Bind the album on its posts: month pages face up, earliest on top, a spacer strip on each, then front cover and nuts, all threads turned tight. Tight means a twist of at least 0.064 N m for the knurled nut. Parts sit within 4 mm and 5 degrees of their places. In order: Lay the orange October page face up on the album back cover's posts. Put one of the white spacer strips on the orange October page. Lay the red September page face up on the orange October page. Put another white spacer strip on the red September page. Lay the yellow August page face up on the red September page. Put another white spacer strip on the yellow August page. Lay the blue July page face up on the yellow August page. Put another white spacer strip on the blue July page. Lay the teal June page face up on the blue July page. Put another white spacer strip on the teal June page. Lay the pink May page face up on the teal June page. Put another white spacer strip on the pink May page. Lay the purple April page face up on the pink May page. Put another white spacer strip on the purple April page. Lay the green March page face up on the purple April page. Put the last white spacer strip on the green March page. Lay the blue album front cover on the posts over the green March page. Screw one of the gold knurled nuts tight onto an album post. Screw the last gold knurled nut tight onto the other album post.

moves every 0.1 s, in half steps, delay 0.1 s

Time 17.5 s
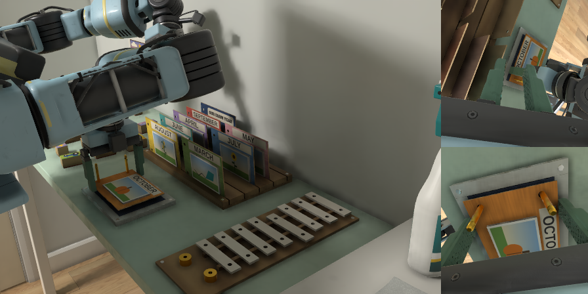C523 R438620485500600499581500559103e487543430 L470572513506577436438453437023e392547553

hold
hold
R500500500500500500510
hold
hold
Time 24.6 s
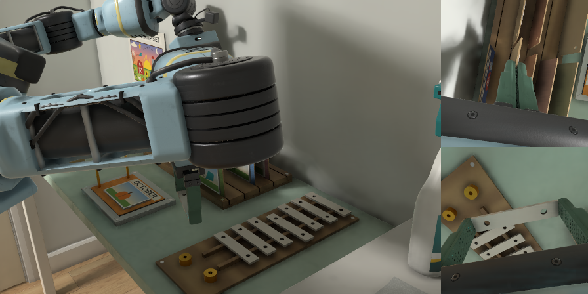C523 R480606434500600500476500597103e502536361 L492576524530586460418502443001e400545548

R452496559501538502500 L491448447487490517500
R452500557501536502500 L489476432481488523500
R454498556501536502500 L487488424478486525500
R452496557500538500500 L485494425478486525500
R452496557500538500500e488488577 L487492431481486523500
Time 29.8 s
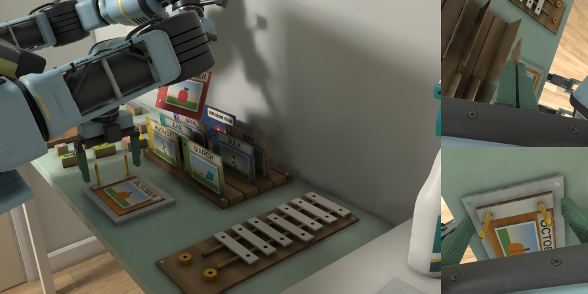C523 R435613490500600501581500558110e483535433 L487563498512580442435462434001e407540541

R509418499510496473500 L476510484483504510500
R510426501511494468500 L465518477476506514500e491528512
R513434502512492465500 L459520471472508519500
R513436502512494465500 L456520470470510520500
R512436500511494468500 L455520468467510520500
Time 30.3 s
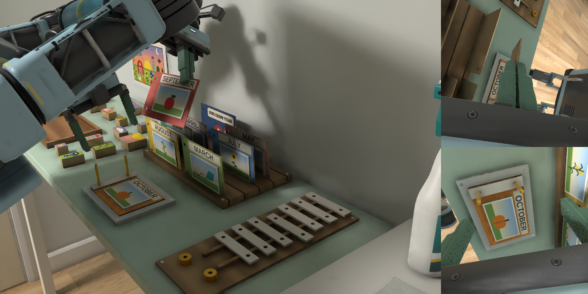C523 R438592490525596510575474561110e477517432 L479566493501570429437445445001e405546543

R509440499509494469500 L456520470467508520500
R509452499510494473500e477470497 L456518470468508521500
R507468500506496483500e493492500 L457518472470508520500
R505482501502498492500e498500501 L465516477474508518500
R501494502501500497500e499502503 L474510483479506512500
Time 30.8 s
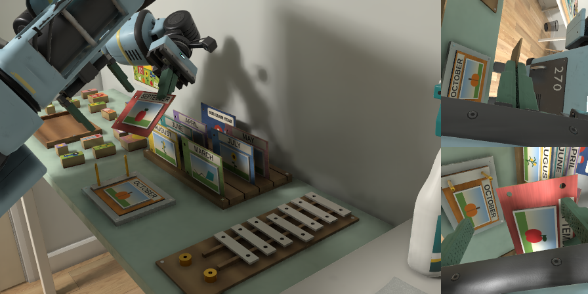C523 R441578490548585520562451562110e470507431 L467571485483545412446421470001e402561546

L483504491488504507500
L493502497
hold
hold
hold
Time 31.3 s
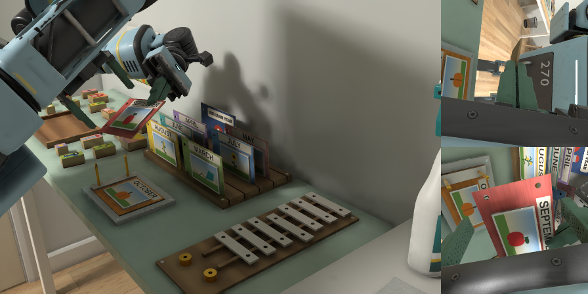C523 R441577490549585520561450561110e470507431 L463573482478534409451415480001e401565545

R504506502
R509514504
R513522506500498500500
R517526509
R513522506
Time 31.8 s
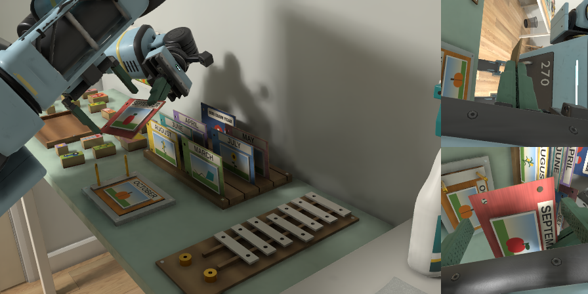C523 R443581491549585520560450562110e471509432 L464573482478534409451415480001e401565545

R507514503
R504506502
hold
hold
hold
R500500500500500500494
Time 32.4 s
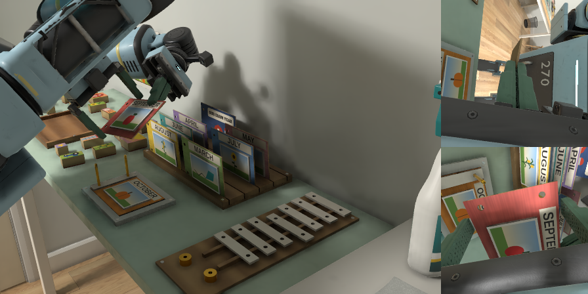C523 R444584492549585521561450562110e472511432 L464573482478534409451415480001e401565545

hold
R500500500500500500494
hold
R500500500500500500494
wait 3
L499500498500500500523
hold
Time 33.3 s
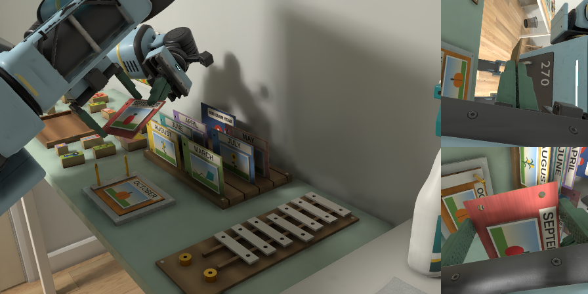C523 R444584492549585521560450562103e472511432 L464573482478534409451415480001e401565545

hold
hold
hold
hold
L502498511
L507492526
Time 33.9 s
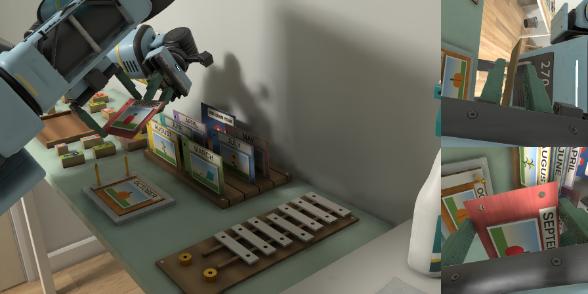C523 R444584492549585521561450562103e472511432 L463573482478534409451415480024e401565545

R499502498499500503500 L512486547505498497500
R498508497498502508500 L516484565514496492500
R494518494493504516500 L516490570521494488500
R489530490491506524500 L513500560527492484500
R487538487490506530500 L509506550532490483500
